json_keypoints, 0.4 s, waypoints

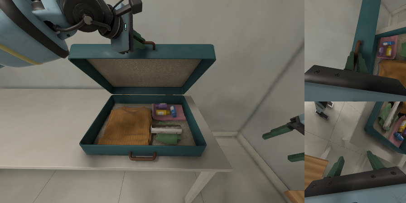R 395 -414 215, 24 30 -93, 71 59 37, 70. L 642 41 485, 77 -50 -39, -45 0 -89, 10. Base. Head 0 34. Camera 206 0 520, 82 0 -57, 0 -100 0
{"right": {"points": [366.2, -449.0, 325.8, 362.7, -440.2, 197.9, 427.1, -386.8, 231.6]}, "left": {"points": [549.6, 101.2, 531.4, 635.5, 40.7, 471.6, 649.0, 40.7, 498.5]}, "base": [0.0, 0.0, 0.000], "head": [0.000, 0.600]}

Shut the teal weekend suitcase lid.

{"right": {"points": [365.8, -449.3, 325.8, 362.3, -440.6, 197.9, 426.7, -387.1, 231.6]}, "left": {"points": [520.7, 99.9, 512.5, 604.1, 38.8, 450.0, 617.8, 39.0, 474.5]}, "base": [-0.1, 0.0, 0.000]}
